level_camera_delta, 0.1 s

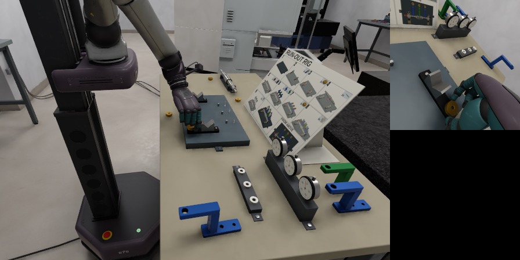R 2 419 668, 2 100 1, 54 0 -84, 17, tips 12 24 125, 19 69 125, 7 43 70, -10 41 63, -22 40 57. Base. Camera 1331, 2 55 84, 100 -4 0

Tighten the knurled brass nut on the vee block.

R500500500500500500489t486508500i513492500m500500499r500500500l500500500 B500500500
